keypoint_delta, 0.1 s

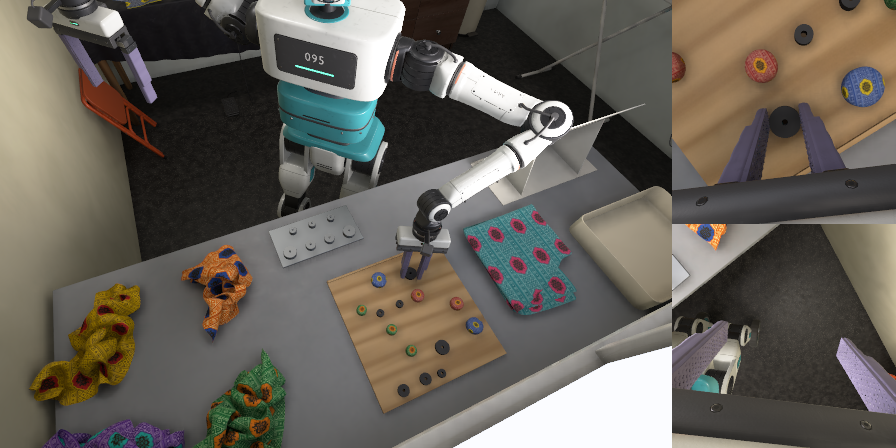R -442 530 661, 0 100 0, -94 0 34, 128. L 256 929 409, -1 97 -24, -100 0 5, 35. Base. Camera 954, 4 85 52, 100 -5 0

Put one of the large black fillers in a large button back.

R500500500 L499480500507500500493500500 B500500500
